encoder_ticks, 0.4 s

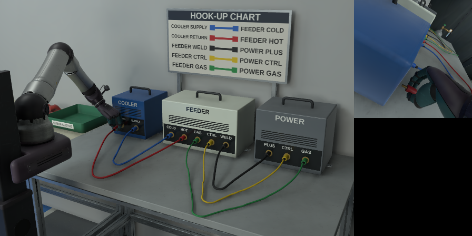R joints -26 67 -2 60 141 -67 -42, 663 138 877, 18 0 -98, 1 -100 0, 13, tips 15 32 124, 24 60 124, 7 61 125, -10 43 56, -22 42 51. Torso joints 735. Base. Camera -820 -1113 1547, 81 49 -31, 51 -86 -2
1756,2807,2023,2731,3651,1285,1566,13,15,32,124,24,60,124,7,61,125,-10,43,56,-22,42,51,735,0,0,2048

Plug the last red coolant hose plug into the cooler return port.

1769,2837,2031,2665,3653,1255,1532,0,18,48,119,23,54,123,6,51,120,-10,43,56,-21,42,51,735,0,0,2048
